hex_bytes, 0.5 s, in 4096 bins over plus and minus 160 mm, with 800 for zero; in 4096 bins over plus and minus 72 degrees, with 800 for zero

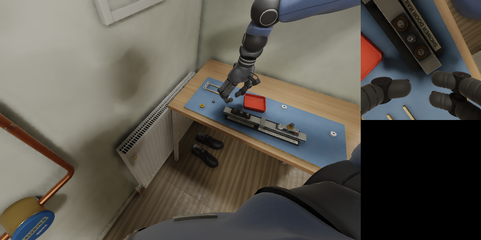R 246 500 531, -1 100 1, -91 0 -41, 25, tips 0 -24 158, 15 23 160, -15 23 160. Base. Camera 606, 1 78 62, 100 -1 0

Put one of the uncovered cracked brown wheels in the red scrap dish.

93F8048087F6809747D65800800800800800800800800800800800800
